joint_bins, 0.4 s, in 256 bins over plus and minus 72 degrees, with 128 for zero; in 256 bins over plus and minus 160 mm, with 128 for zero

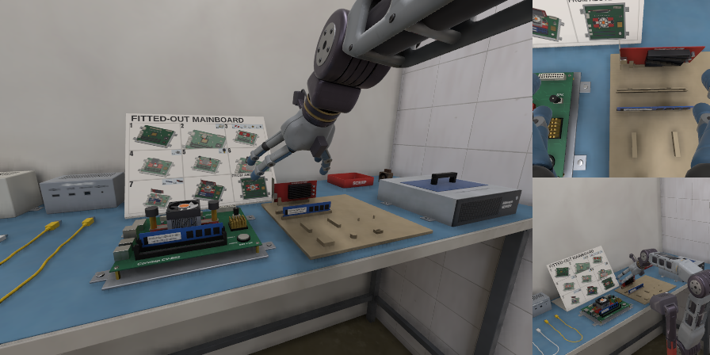R joints 8 -21 112 9 43 78, 726 -37 137, 72 0 -69, 0 -100 0, 126, tips 19 -82 142, 18 82 142, -18 82 142, -18 -82 142. Torso joints 39. Base. Head -19 12. Camera 305 160 214, 92 -32 -22, -32 -95 0

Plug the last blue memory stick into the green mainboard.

145 133 138 155 117 93 255 128 128 128 128 128 128 128 128 128 128 128 128 128 128 128 128 128 128
